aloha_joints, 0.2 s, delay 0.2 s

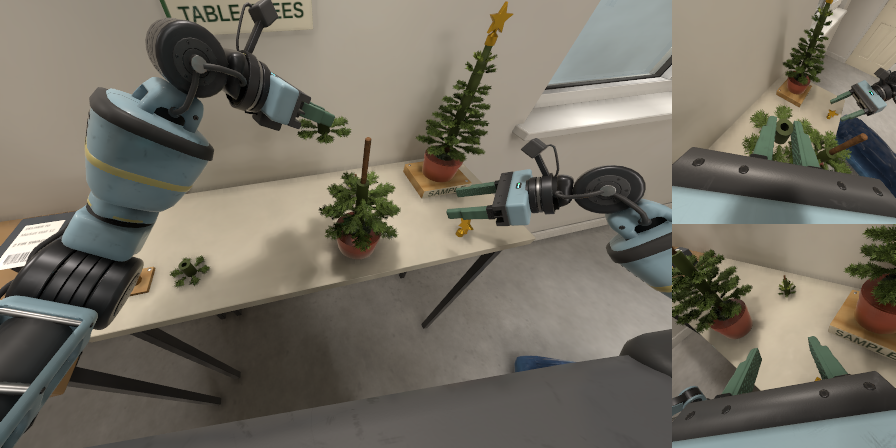R joints 41 64 -8 113 -86 55 -31, 524 -321 914, 53 63 -57, 77 -64 0, 66. L joints 95 10 -37 90 -117 76 -6, 618 -43 1075, 38 -75 -54, -89 -46 0, 21. Torso joints 375. Base. Head -8 50. Camera 202 -11 1272, 64 -9 -77, -14 -99 0
[1.657, 0.169, -0.648, 1.568, -2.039, 1.328, -0.106, 0.19, 0.722, 1.125, -0.131, 1.971, -1.503, 0.957, -0.533, 0.60, 0.375, 0.000, 0.000, 0.000, -0.138, 0.872]

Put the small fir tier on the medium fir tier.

[1.745, 0.138, -0.631, 1.581, -1.946, 1.406, -0.095, 0.16, 0.723, 1.125, -0.132, 1.971, -1.504, 0.958, -0.532, 0.60, 0.375, 0.000, 0.000, 0.000, -0.138, 0.872]
